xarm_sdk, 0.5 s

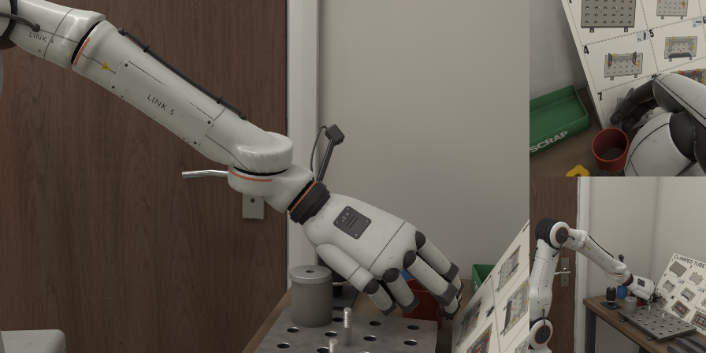R 734 -48 54, 54 34 -77, 53 -85 -1, 72, tips 21 20 176, 34 113 178, 9 113 178, -14 57 94, -30 55 84. Camera 457 -957 388, 6 98 -18, 100 -7 -1
arm.set_servo_cartesian([733.5, -47.8, 53.6, -179.4, -40.0, 31.4])
arm.set_gripper_position(451)
arm.move_thumb(21.4, 19.6, 176.4)
arm.move_index(34.1, 113.1, 178.1)
arm.move_middle(8.6, 113.4, 177.8)
arm.move_ring(-14.0, 57.1, 93.6)
arm.move_little(-30.2, 55.4, 84.2)

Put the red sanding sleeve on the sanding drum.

arm.set_servo_cartesian([735.5, -46.8, 51.0, -179.4, -40.1, 31.3])
arm.set_gripper_position(398)
arm.move_thumb(21.4, 25.6, 176.4)
arm.move_index(34.1, 107.2, 178.1)
arm.move_middle(8.6, 107.9, 177.8)
arm.move_ring(-14.1, 57.5, 93.4)
arm.move_little(-29.8, 55.4, 84.2)
